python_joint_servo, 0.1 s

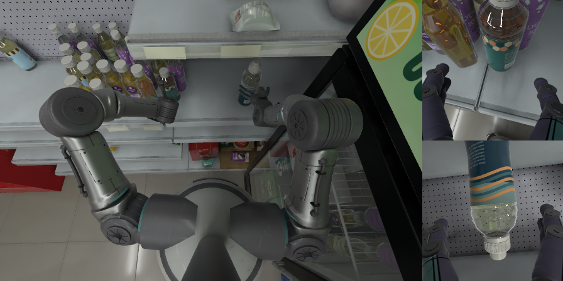R joints 140 -3 10 113 8 38 -97, 468 -117 160, 90 10 -42, -10 100 2, 83, tips 0 -50 96, 8 49 97, -8 49 97. L joints 135 26 29 117 55 54 23, 427 202 133, 71 28 -65, 27 -96 -12, 82, tips 0 47 96, 8 -46 97, -8 -46 97. Torso joints 518. Camera 38 4 683, 39 3 -92, 8 -100 0
right.servo_j([2.447, -0.058, 0.171, 1.975, 0.135, 0.671, -1.686])
right.gripper.move(0.083)
right.move_thumb(0.000, -0.050, 0.096)
right.move_index(0.008, 0.049, 0.097)
right.move_middle(-0.008, 0.049, 0.097)
left.servo_j([2.362, 0.446, 0.499, 2.034, 0.960, 0.949, 0.401])
left.gripper.move(0.082)
left.move_thumb(0.000, 0.047, 0.096)
left.move_index(0.008, -0.046, 0.097)
left.move_middle(-0.008, -0.046, 0.097)
torso.move(0.518)

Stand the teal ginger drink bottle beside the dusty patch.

right.servo_j([2.557, -0.054, 0.182, 2.128, 0.139, 0.713, -1.672])
left.servo_j([2.290, 0.473, 0.503, 2.055, 0.702, 1.030, 0.602])
